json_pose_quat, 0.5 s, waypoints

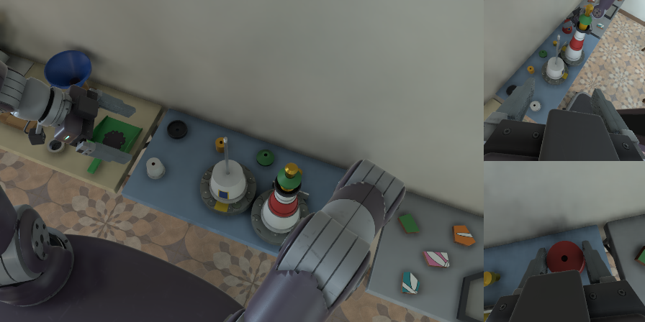R 574 -288 55, 68 -1 -73, -2 -100 0, 58. L 343 186 363, 31 -66 -69, -90 -43 0, 94. Base. Camera 34 -185 1098, 42 17 -89, 39 -92 0
{"right": {"position": [0.574, -0.288, 0.055], "rotation": [0.004, 0.931, -0.010, 0.365], "gripper": 0.058}, "left": {"position": [0.343, 0.186, 0.363], "rotation": [0.214, 0.776, -0.490, 0.334], "gripper": 0.094}, "base": [0.000, 0.000, 0.000]}

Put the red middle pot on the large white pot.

{"right": {"position": [0.552, -0.286, 0.115], "gripper": 0.043}, "left": {"rotation": [0.213, 0.777, -0.490, 0.334]}}
